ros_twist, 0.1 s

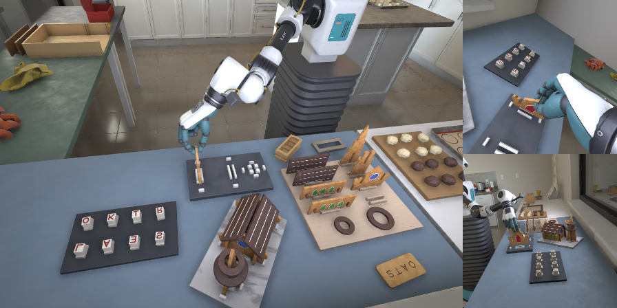R 553 -657 136, 21 1 -98, 5 -100 1, 3, tips 15 40 124, 21 58 125, 4 57 124, -10 40 66, -22 39 60. Base. Camera 1072 -681 624, -69 17 -70, 20 98 4

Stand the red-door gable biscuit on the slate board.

twist: {linear: {x: 0.003, y: -0.003, z: -0.023}, angular: {x: 0.00, y: 0.00, z: 0.00}}
gripper: {position: 0.000}
thumb: {thumb_x: 0.000, thumb_y: 0.000, thumb_z: 0.000}
index: {index_x: 0.000, index_y: 0.000, index_z: 0.000}
middle: {middle_x: 0.000, middle_y: 0.000, middle_z: 0.000}
ring: {ring_x: 0.000, ring_y: 0.000, ring_z: 0.000}
little: {little_x: 0.000, little_y: 0.000, little_z: 0.000}
cmd_vel: {linear: {x: 0.000, y: 0.000}, angular: {z: 0.00}}
